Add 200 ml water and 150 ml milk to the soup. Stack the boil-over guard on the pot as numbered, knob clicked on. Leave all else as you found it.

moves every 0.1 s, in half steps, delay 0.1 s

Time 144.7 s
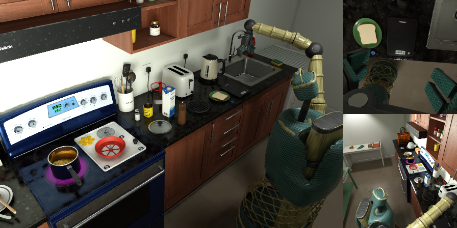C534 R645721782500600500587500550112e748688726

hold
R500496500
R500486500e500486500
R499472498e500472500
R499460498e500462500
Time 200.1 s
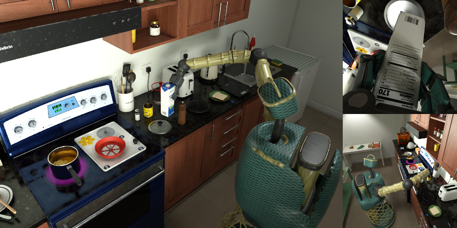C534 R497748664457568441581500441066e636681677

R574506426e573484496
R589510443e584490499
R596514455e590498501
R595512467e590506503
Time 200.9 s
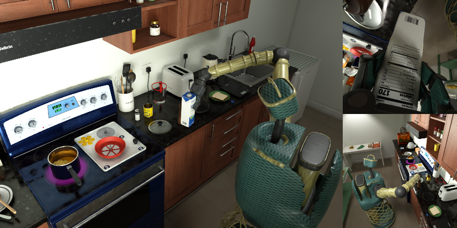C534 R531753644456568441581500441066e670678675

R542502499
R526502500
R514500499
R506500500
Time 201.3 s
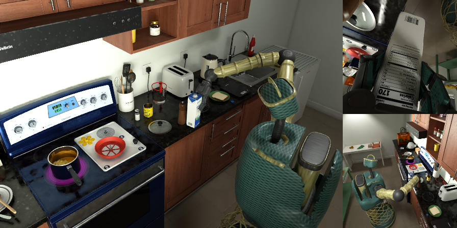C534 R539754644457568441581500441066e679681675

hold
hold
hold
hold
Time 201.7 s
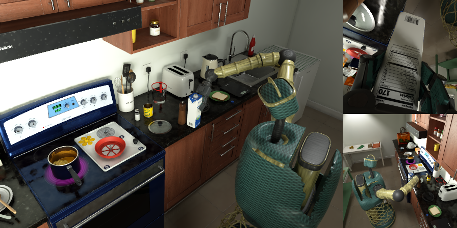C534 R540754644457568441581500441066e680681675

B503500506
B507500516
B512500527
R496500498 B517501538
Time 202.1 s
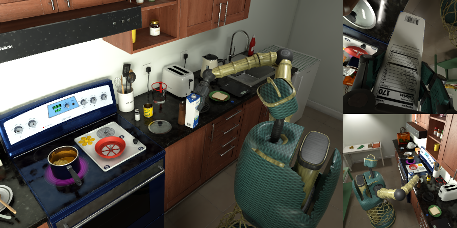C534 R535754642459568440583500444066e676681676

B521501549
R496498497 B525501556
R496498497 B528502563
B531502570
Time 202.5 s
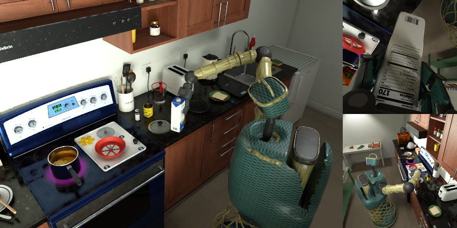C534 R508754629469568434590500457066e645681685

R497498497 B533502573
B534502576
B534503578
B534503577
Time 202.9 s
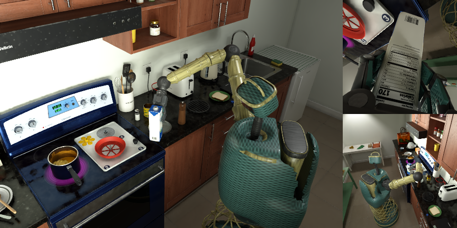C534 R473754604485568429598500479066e595681689

B533502573
B531502568
B528502564
B525502556
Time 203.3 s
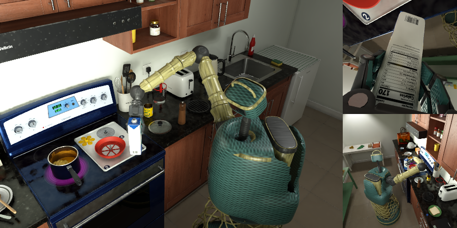C534 R445754572501568427600500501066e544681682

B521501546
R504496501 B517501536
B512501527
R503496503 B507501516
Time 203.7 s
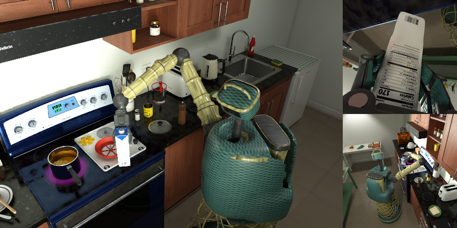C534 R432754550510568428599500514066e513681671

hold
R505494503
hold
hold
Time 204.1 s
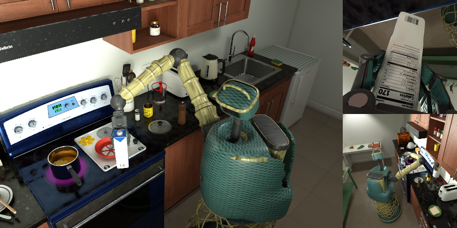C534 R431754548511568428599500516066e508681669

hold
hold
hold
B500500500
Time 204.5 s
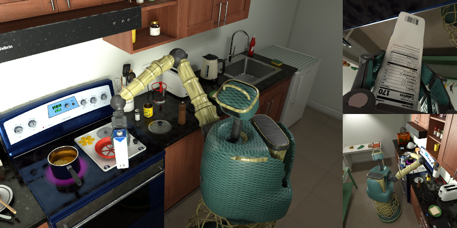C534 R431754548511568428599500516066e508681669

hold
hold
hold
hold
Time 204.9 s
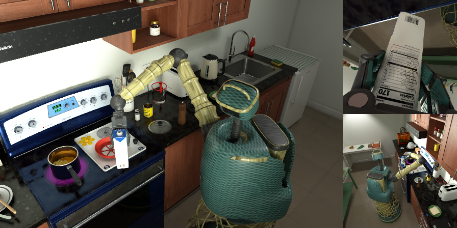C534 R431754548511568428599500516066e508681669

R494494500
R490490501
R480486501
R467480502
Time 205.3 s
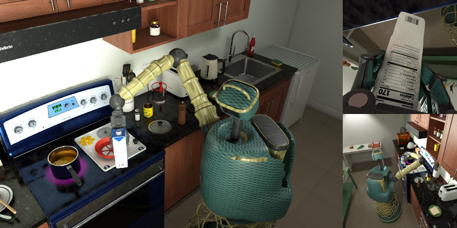C534 R429753548511568428599500516066e507680669

R454472502500506500500
R443466504500510500500
R431458506498514501500e485488479
R420454505498516501500e481488474
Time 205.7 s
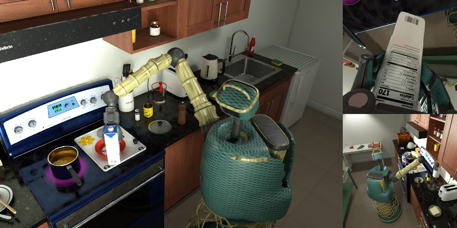C534 R418747549508568428599500511066e505678665

R409452507500518500500e476484465
R401452508498520501500e473484462
R399456508499522508500e476484465
R399462508500522518500e480488470
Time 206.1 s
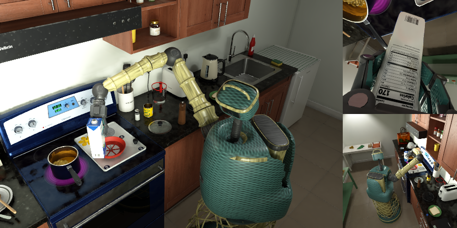C534 R398737551498568427600501497066e499675658

R397468509502520533500e485490476
R396476510505518543500e489492481
R395480513508518546500e487490479
R395486513508520546500e483492477
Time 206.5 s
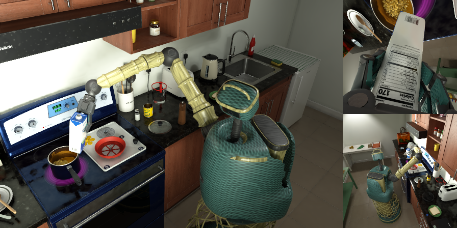C534 R374731554470566431595526484066e495672652

R393492513508518546500e477498473
R391498514511516546500e467504470
R392502516511510543500e458516475
R397504514512506542500e449532483
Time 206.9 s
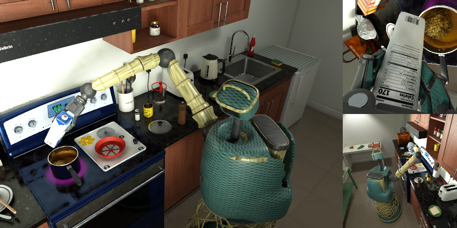C534 R350730557442556441579557476066e490672646

R400508515511504541500
R404506514511502541500
R424496512512500539500
R447484509512500542500
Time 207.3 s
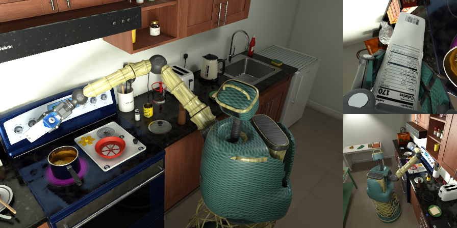C534 R328732560426542447558579481066e478681643

R473472505514500544500
R485466505514500544500
R493464501512500542500
R496468501510500539500
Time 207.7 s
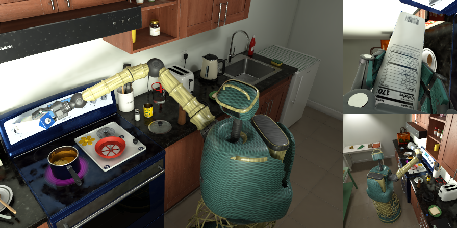C534 R322727562416522450531595490066e474687645

R498470501510500536500
R500476500510500533500
R502488499509500529500
R500502497506500526500e489528512
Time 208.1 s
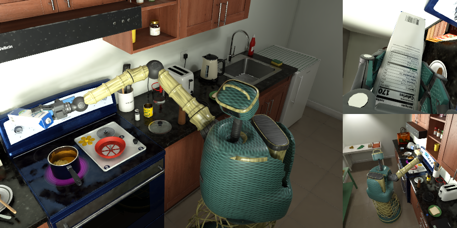C534 R321722562413504451506600498066e473692649

R502510499505500522500
R502514499504500517500
R503508497503498513500
R503504497
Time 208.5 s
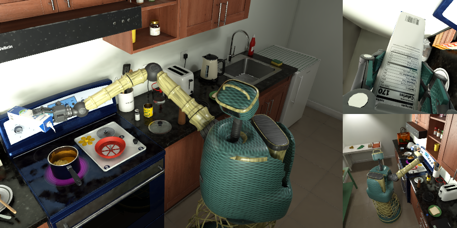C534 R321725562413494451491600503066e471697650

R503498500500500503500
hold
R503498497
hold
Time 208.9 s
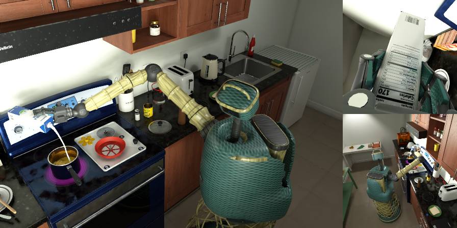C534 R321725562413492451489599503066e470699651

hold
hold
hold
hold
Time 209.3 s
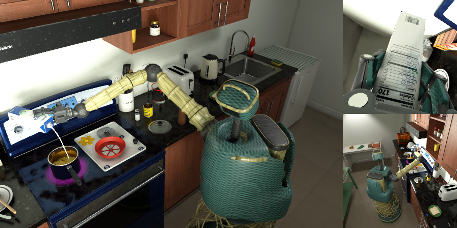C534 R321725562413492451489599503066e470699651

hold
hold
hold
hold
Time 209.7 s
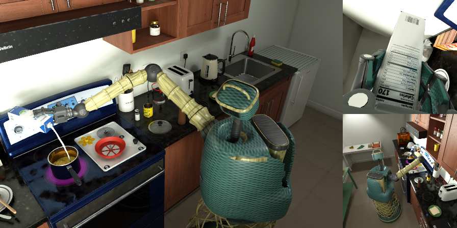C534 R321725562413492451489599503066e470699651

hold
hold
hold
hold
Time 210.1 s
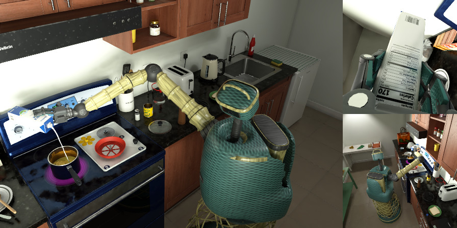C534 R321725562413492451489599503066e470699651

hold
hold
hold
hold
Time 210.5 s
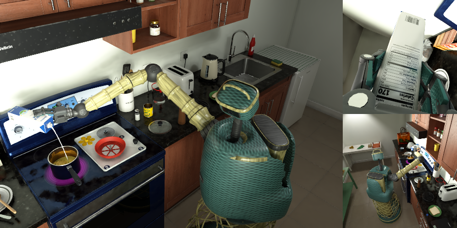C534 R321725562413492451489599503066e470699651

hold
hold
hold
hold
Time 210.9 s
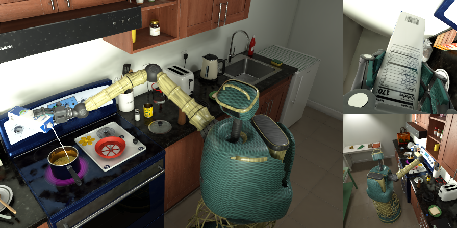C534 R321725562413492451489599503066e470699651

hold
hold
hold
hold
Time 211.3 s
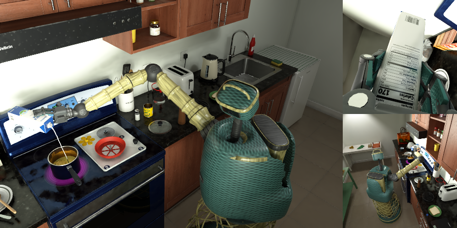C534 R321725562413492451489599503066e470699651

hold
hold
hold
hold
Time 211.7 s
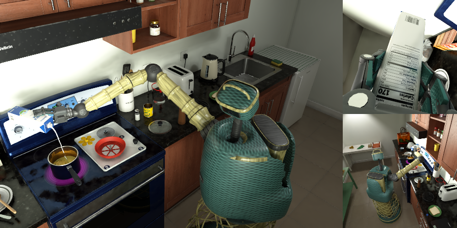C534 R321725562413492451489599503066e470699651

hold
hold
hold
hold
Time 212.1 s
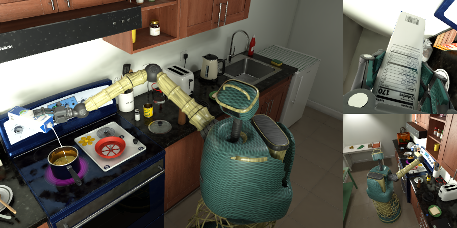C534 R321725562413492451489599503066e470699651

hold
hold
hold
hold
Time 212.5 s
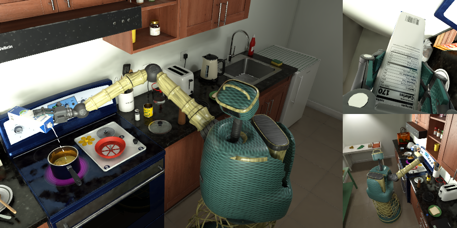C534 R321725562413492451489599503066e470699651

hold
hold
hold
hold
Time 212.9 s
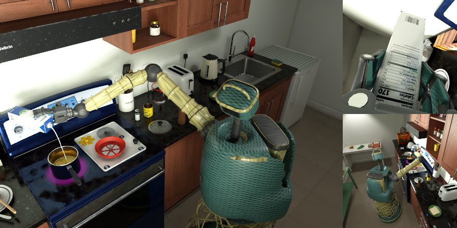C534 R321725562413492451489599503066e470699651

hold
hold
hold
R502500499503500503500
